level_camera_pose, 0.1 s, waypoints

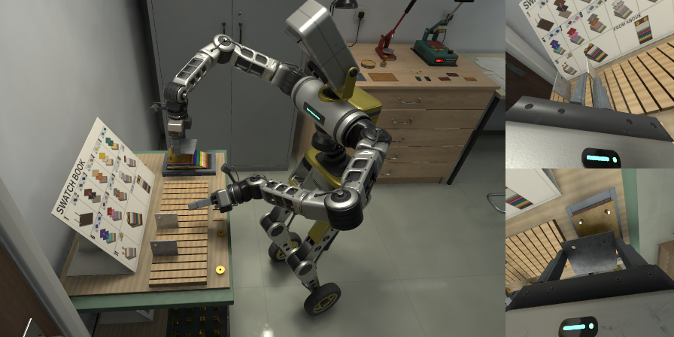R -227 776 1028, 0 100 0, 2 0 100, 89. L -143 793 738, -94 30 -13, 9 63 77, 14. Base. Camera 915, 3 65 76, 100 -5 0
R443694507500600500502500600089 L464698434406530487509563577014 B500500500

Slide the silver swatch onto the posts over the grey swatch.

R443698513500600500492500600075 L463701418412547487501529596014
